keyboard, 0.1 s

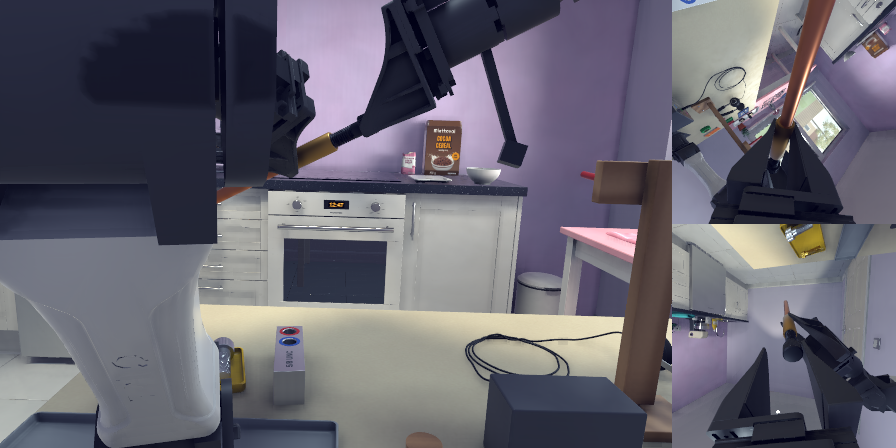R 40 -17 499, -86 44 26, -18 22 -96, 46. L -54 29 517, 67 40 63, -16 -74 65, 21. Camera 288, 1 19 98, 100 -3 0

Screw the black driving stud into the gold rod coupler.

R> a1 i11 q6 l3 L> x10
